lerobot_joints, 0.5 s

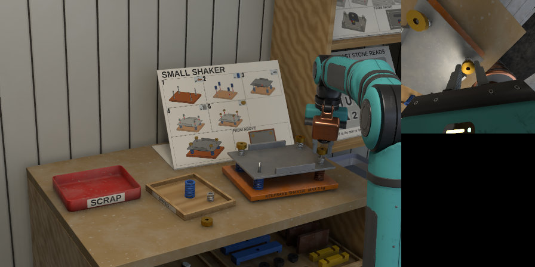R joints 44 7 94 1 79 -168, 546 -462 115, 0 0 -100, -83 -56 0, 29. Camera -315 905 762, 65 -67 -36, -71 -71 3
{"j1.pos": 44.4, "j2.pos": 7.3, "j3.pos": 94.0, "j4.pos": 0.5, "j5.pos": 78.5, "j6.pos": -168.3, "grip.pos": 26}

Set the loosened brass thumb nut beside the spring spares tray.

{"j1.pos": 38.1, "j2.pos": 2.2, "j3.pos": 98.4, "j4.pos": 0.2, "j5.pos": 79.2, "j6.pos": -135.5, "grip.pos": 1}
